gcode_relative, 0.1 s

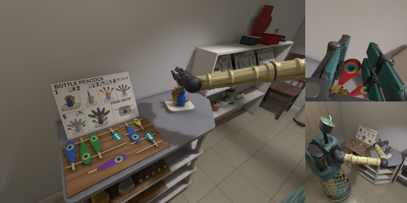R 897 -388 1047, 95 -27 -12, -20 -89 42, 31. Base. Camera 204 158 1376, 74 -40 -54, -45 -89 4

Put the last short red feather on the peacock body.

G91 G1 X2.1 Y-0.8 Z-1.0 A0.0 B0.0 C0.0 S22.0
